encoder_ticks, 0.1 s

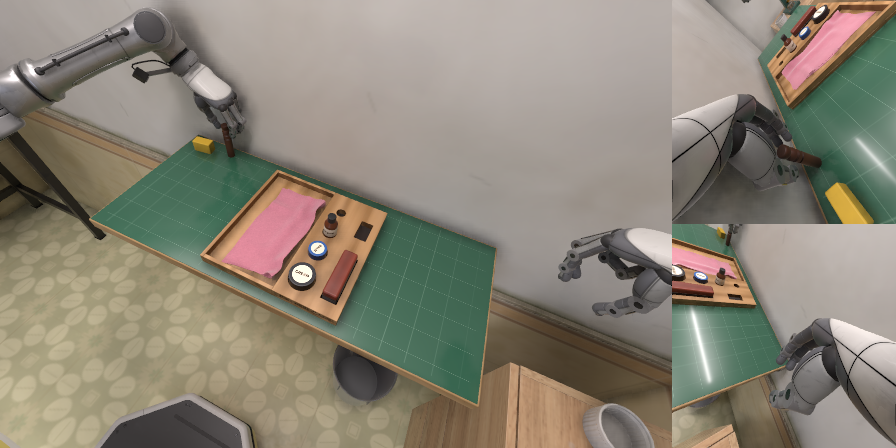R joints 59 95 -49 81 123 -69 -41, 598 -595 206, 0 0 -100, 76 65 0, 39, tips 14 23 134, 26 78 136, 7 79 135, -11 43 71. L joints 65 42 -40 74 94 -77 -57, 768 186 91, 19 0 -98, -1 100 0, 36, tips 14 -25 134, 26 -77 136, 7 -77 135, -11 -44 71. Torso joints 681. Base. Camera 252 -315 574, 59 19 -78, 41 -91 9
2715,3132,1489,2967,3446,1261,1585,39,14,23,134,26,78,136,7,79,135,-11,43,71,2789,2531,1595,2888,3112,1167,1404,36,14,-25,134,26,-77,136,7,-77,135,-11,-44,71,681,0,0,2048

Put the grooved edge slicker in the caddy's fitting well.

2715,3132,1490,2967,3446,1261,1584,39,14,23,134,26,78,136,7,79,135,-11,43,71,2769,2523,1591,2885,3101,1185,1391,36,14,-24,134,26,-77,136,7,-77,135,-11,-43,71,681,0,0,2048
